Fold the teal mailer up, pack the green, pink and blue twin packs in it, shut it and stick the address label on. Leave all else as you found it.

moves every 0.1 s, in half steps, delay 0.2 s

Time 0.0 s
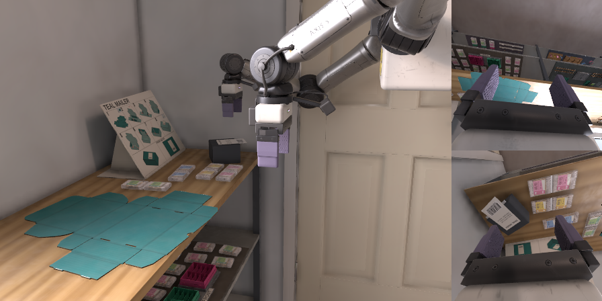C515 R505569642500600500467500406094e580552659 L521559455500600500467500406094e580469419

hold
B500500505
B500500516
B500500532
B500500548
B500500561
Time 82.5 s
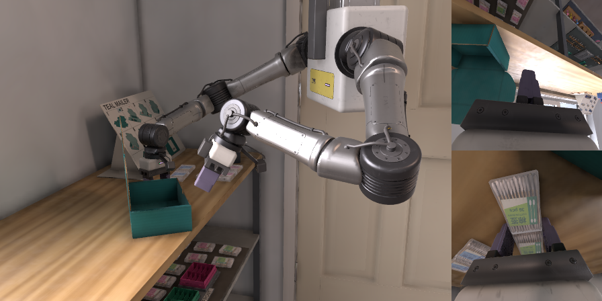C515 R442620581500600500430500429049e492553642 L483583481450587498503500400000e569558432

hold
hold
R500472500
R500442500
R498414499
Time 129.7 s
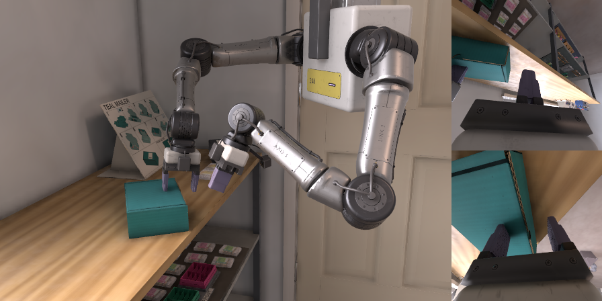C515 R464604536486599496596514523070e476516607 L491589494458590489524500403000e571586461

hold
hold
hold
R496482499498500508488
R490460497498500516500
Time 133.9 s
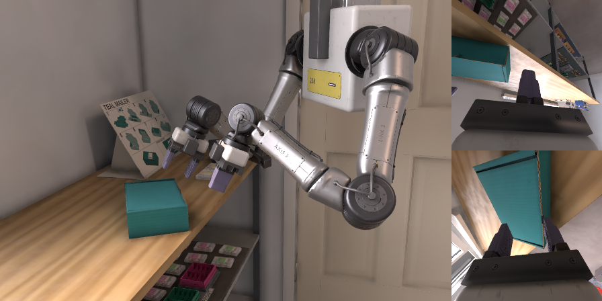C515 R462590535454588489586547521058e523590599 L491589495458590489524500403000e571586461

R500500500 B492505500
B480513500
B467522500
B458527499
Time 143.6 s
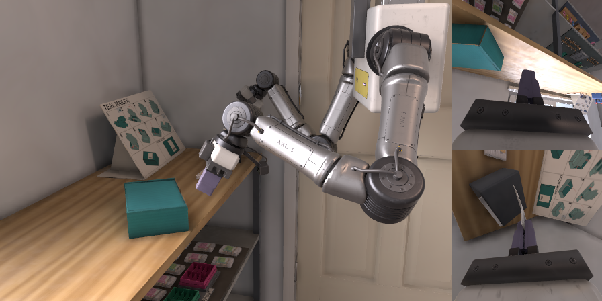C515 R506574662430571511428432486000e582599619 L485583473450587496508500400000e576571437

B500500573
B500500570
B500500562
B500500551
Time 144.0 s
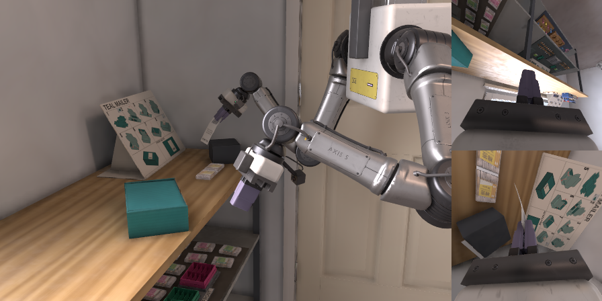C515 R488574638430571497432432472000e572599611 L506583448452586486528500404000e601571431

B500500537
B500500521
B503498507
B514491500
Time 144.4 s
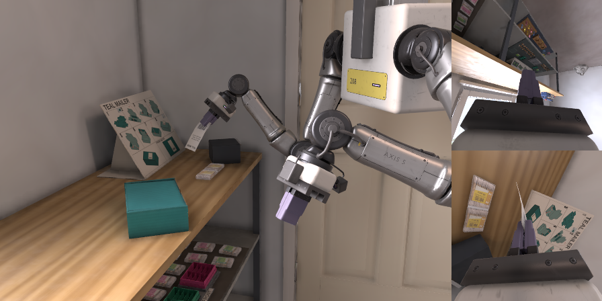C515 R478574616431571487437432462000e565599603 L525583431454586479542500409000e622571430

B527482499
B539475500
B545472501
B544472501
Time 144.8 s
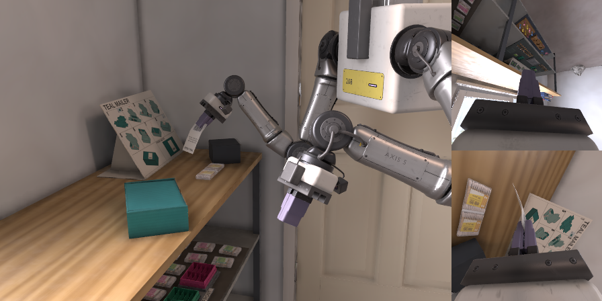C515 R473575616431571486437432462000e558599604 L522583432455587478543500410000e617571432

B535477501
B523486500
hold
hold
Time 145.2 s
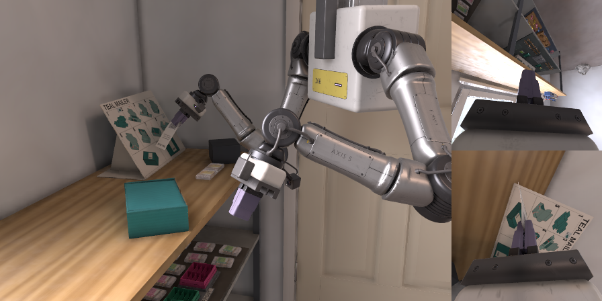C515 R451574623431571486438432461000e539599611 L500583439454586478544500410000e598571438

hold
hold
hold
hold
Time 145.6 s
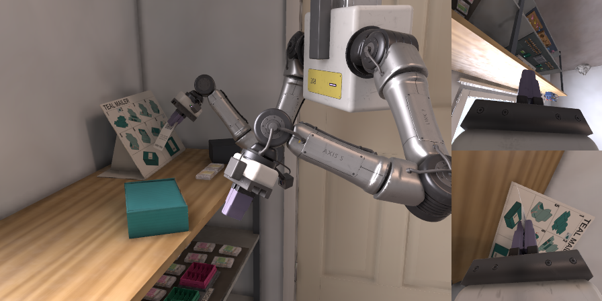C515 R450574624431571486438432462000e536599611 L499583439455587478544500410000e595571439

hold
hold
hold
hold
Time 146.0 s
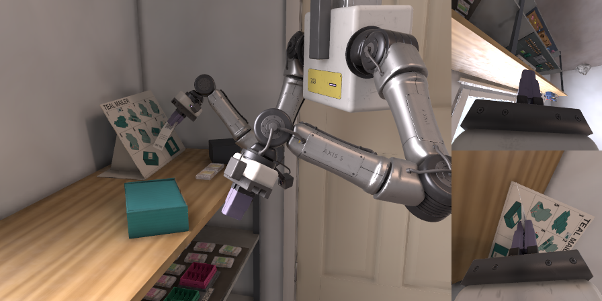C515 R450574624431571486438432462000e536599611 L499583439455587478544500410000e595571439

R500500465500504500500 L474502528501524502500
R500500427500508500500 L447504556501548502500
R495498399500510500500e517496455 L431504570503562505500
R495498393500510500500e514498473 L428502573503566505500
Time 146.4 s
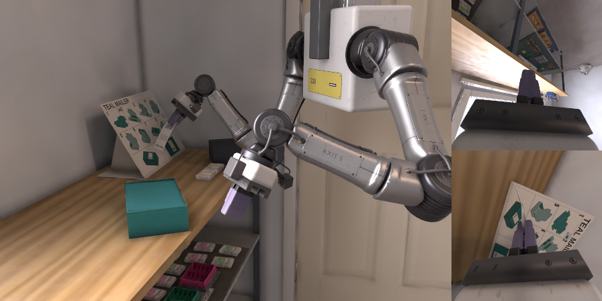C515 R450574622431571487437432462000e537599609 L497583442453586481538501408000e594571439

R497498393500510500500e508500488 L428504578503568505500
R497498391500510500500e498498491 L430504580503568505500
R496498389500510500500e491494489 L430504578505568505500
R496498389500510500500e482490489 L428504578505568505500
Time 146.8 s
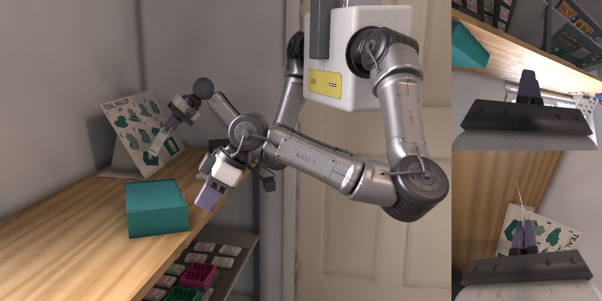C515 R449574600430571492435432467000e539598602 L483584457448585506493503400000e583572441

R498498389498510499500e476488489 L431504576503568505500
R497500391500510500500e473482478 L433504577503568505500
R495498391500510500500e471478471 L435502575503566505500
R496498389498510499500e469474462 L436502573503566505500
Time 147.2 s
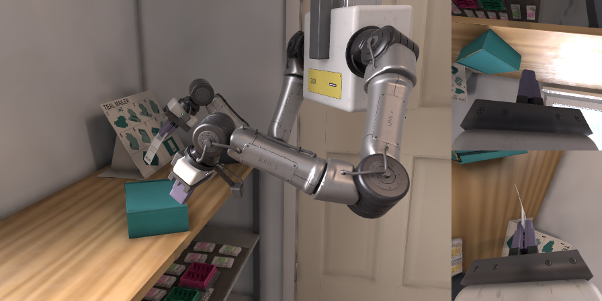C515 R448573577430571497432432472000e536596600 L468585473455583532447504415000e566571446

R498498389498510499500e465470461 L434504573503566505500
R498500389500510500500e466464457 L435504575503568505500
R497500393500510500500e464460457 L436504573503568505500
R497504399498510499500e466460459 L439504570503566505500
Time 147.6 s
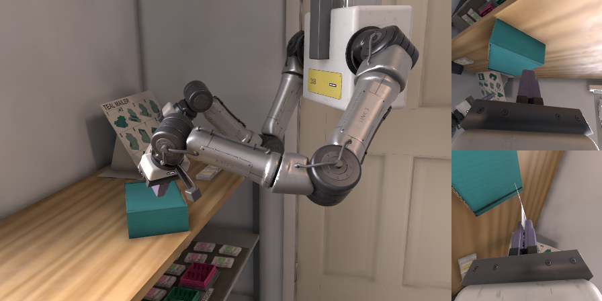C515 R446573554430571503430432478000e529591593 L455586489473581552413503450000e546568456

R499522431e473476484 L446504560503556505500
R500538465500502500500e483492508 L457502550501546504500
R501536490e494502515 L475504530499528502500
R501518498e498504508 L490504514500512500500
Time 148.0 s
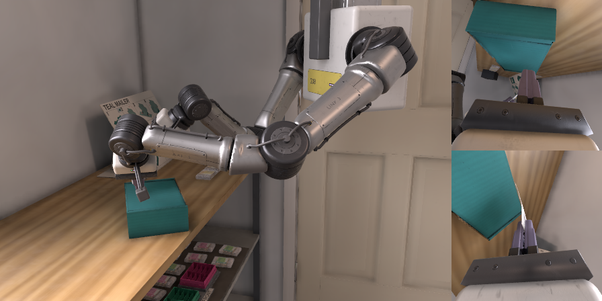C515 R445575534430571508429432483000e522583586 L442587504497579561400501494000e525557471

R501506498498500499500 L498502499
hold
hold
hold
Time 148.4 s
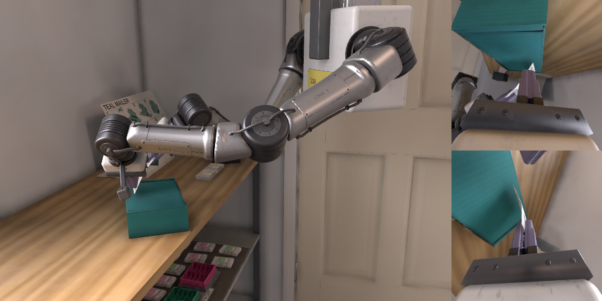C515 R445580533430571508429432483000e521584587 L439587508505579562400500508000e518552478

R504516499500498500500 L500504516
R511532497 L499508533
R522540502 L499514549
R529538508 L497518555
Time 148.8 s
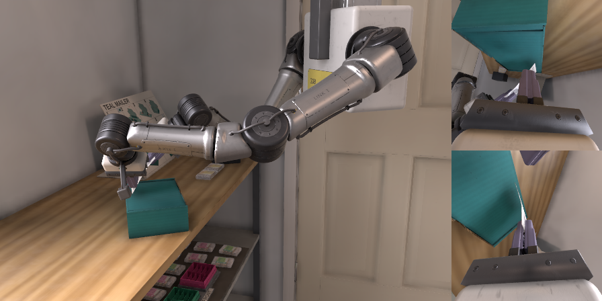C515 R446580532430571508429432483000e522584588 L439587509505579561400500507000e519552478

R529538508 L496518559
R525540507 L494518559
R519542505e518516517 L494518552
R513540504 L494516544
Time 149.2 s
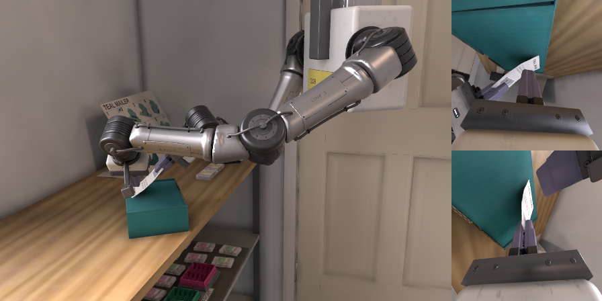C515 R451589533430571508429432482000e527589590 L439590520505579561400500507000e518555484

R508532502 L494512538
R504526499 L495512534
R502516501 L497520524
R500506500500500500520 L500528516
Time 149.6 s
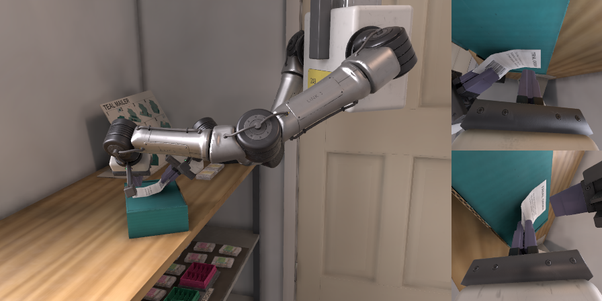C515 R454597534430571508429432482000e531592593 L438594530505579561400500507000e516555490

L500528506
L499524502
L500518500
R502498501 L502516501
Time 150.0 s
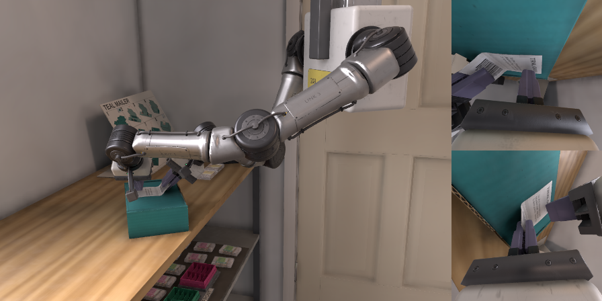C515 R454599534430571508429432482007e532592594 L437599534505579561400500507000e516556494

R508498502 L504516501
R513498504
R521498506
R526496509
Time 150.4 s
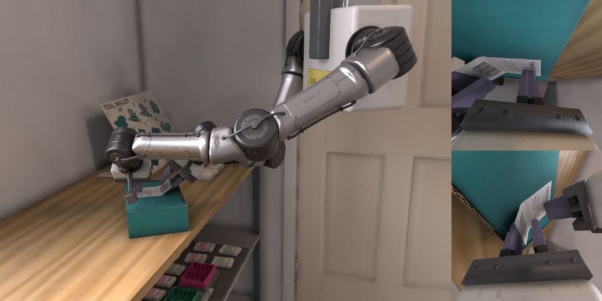C515 R454598534430571508429432483021e532592594 L437600533505579562400500507000e516556494

R535494510
R540492511e517512515
R546488513e509512521
R546484515e509510521
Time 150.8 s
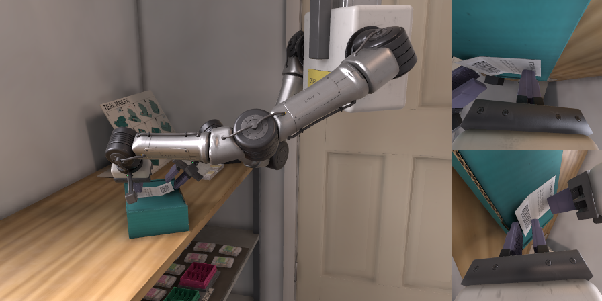C515 R459597536430571507429431483021e535594595 L437600533505579562400500507000e516556494

R533488509
R517496505
R504500501
hold
